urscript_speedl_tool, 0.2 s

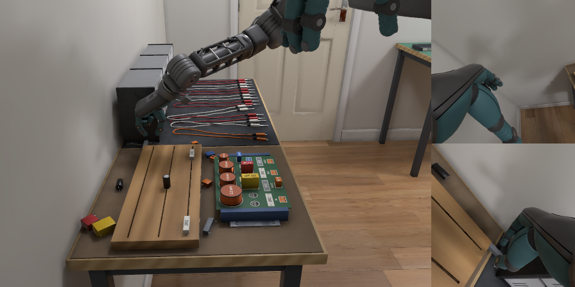R -200 451 964, -5 96 26, -99 -1 -16, 12, tips 15 28 125, 16 65 125, 6 44 75, -10 40 66. L 118 55 339, 0 100 0, 90 0 43, 96, tips 15 12 123, 21 -106 124, 4 -106 125, -12 -107 122. Base. Camera 514, 0 45 89, 100 1 0

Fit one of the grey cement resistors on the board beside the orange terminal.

speedl(in_tool([-0.032, 0.077, 0.059, 0.07, -0.25, 0.45]), a=5) # right
rq_move(222) # right
set_thumb([0.000, 0.000, 0.000]) # right
set_index([0.000, 0.000, 0.000]) # right
set_middle([0.000, 0.000, 0.000]) # right
set_ring([0.000, 0.000, 0.000]) # right
speedl(in_tool([0.000, 0.000, 0.000, 0.00, 0.00, 0.00]), a=5) # left
rq_move(0) # left
set_thumb([0.000, 0.000, 0.000]) # left
set_index([0.000, 0.000, 0.000]) # left
set_middle([0.000, 0.000, 0.000]) # left
set_ring([0.000, 0.000, 0.000]) # left
set_base([0.000, 0.000, 0.00])
